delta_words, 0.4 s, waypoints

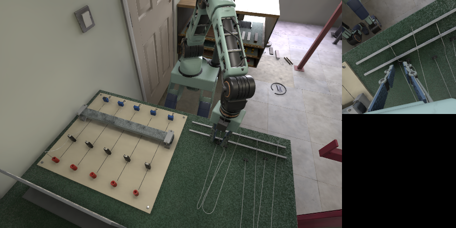R 181 603 346, 0 100 0, 84 0 -54, 30. Base. Camera 644, -2 78 62, 100 2 0

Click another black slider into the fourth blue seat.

R up 6 near 1 tipaway 0 B500500500
